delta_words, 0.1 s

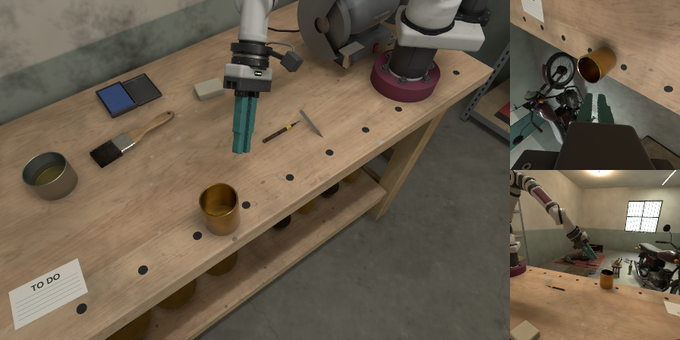R -32 484 398, -12 77 -62, 64 54 55, 8. Camera 650, -1 81 58, 100 2 0

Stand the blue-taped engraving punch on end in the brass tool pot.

R left 5 up 15 near 10 tipaway 4 ccw 9 tipleft 13 close 2
